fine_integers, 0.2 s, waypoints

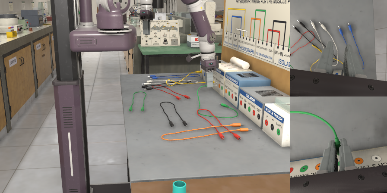R 498 24 840, 10 0 -100, -1 100 0, 11. L 241 470 1047, -1 -19 -98, 42 89 -17, 24. Base. Camera 72 -1463 1217, 8 96 -28, 100 -8 -1
49777,2437,83950,-99,30444,31,1089,24116,46985,104742,6712,30277,-2891,2392,0,0,0

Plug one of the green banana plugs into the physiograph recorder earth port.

49754,2426,83954,-101,30452,31,0,24124,46996,104731,6710,30280,-2897,2392,-5,3,2
